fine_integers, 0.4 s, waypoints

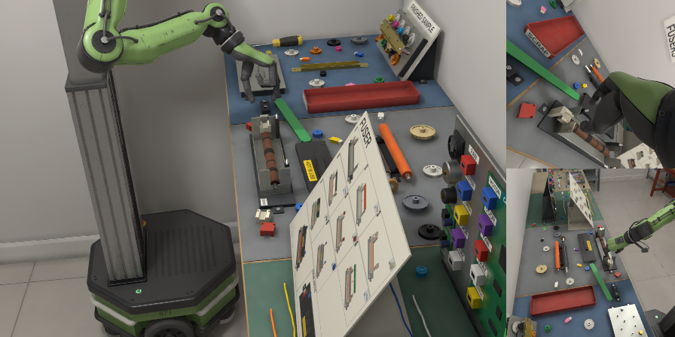R 341 -354 125, -1 -37 -93, 100 -7 2, 23, tips 15 20 125, 15 74 125, 7 44 74, -10 40 66. Base. Camera 158 -1817 843, 8 84 -53, 99 -14 -6
34118,-35411,12501,20855,19304,-3874,2341,1473,2021,12471,1486,7353,12521,670,4370,7400,-993,4030,6606,0,0,0

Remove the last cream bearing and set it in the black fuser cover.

34065,-35327,6702,20856,19502,-3845,2333,1488,2062,12426,1482,7356,12519,669,4361,7337,-992,4030,6616,6,-1,-4
